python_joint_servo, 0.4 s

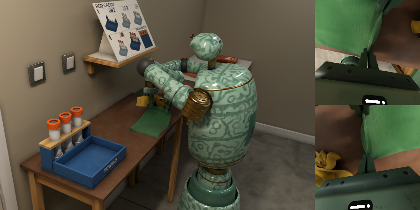R joints 95 32 -86 105 -125 112 34, 460 -105 71, -12 4 -99, -5 100 5, 2. L joints 122 -12 -108 104 121 -83 136, 352 -96 69, 15 5 -99, 0 -100 -5, 5. Torso joints 243. Base. Camera -210 1324 805, 37 -83 -42, -90 -43 7
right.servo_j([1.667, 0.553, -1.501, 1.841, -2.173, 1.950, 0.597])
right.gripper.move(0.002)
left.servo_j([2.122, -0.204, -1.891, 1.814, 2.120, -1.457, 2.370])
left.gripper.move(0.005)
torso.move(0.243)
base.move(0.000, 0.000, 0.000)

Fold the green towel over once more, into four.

right.servo_j([1.669, 0.548, -1.503, 1.823, -2.172, 1.949, 0.587])
right.gripper.move(0.000)
left.servo_j([2.120, -0.199, -1.892, 1.805, 2.122, -1.461, 2.357])
left.gripper.move(0.000)
base.move(-0.003, 0.000, 0.000)
